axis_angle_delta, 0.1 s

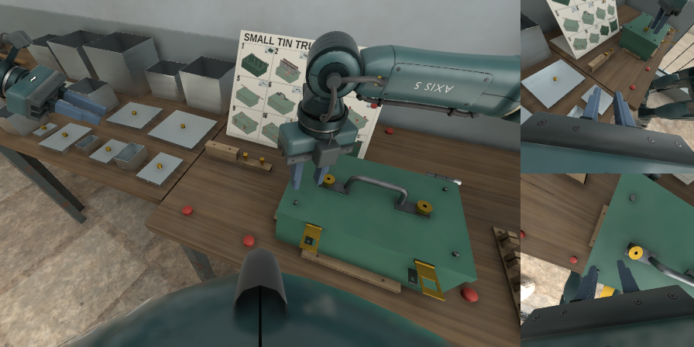R 391 -87 954, -1 0 -100, 27 -96 0, 36. L 538 351 997, 8 -82 -57, -100 -9 0, 24. Base. Head 0 48. Camera 108 0 1285, 67 0 -74, 0 -100 0

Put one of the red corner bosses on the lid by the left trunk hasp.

right position: -1.7 3.8 -0.3; rotation: 0.02 0.00 1.00 23.0
left position: 0.0 0.0 0.0; rotation: -0.75 -0.09 -0.66 0.1
base: 0.0 0.0 0.0
head: 0.1 -0.1
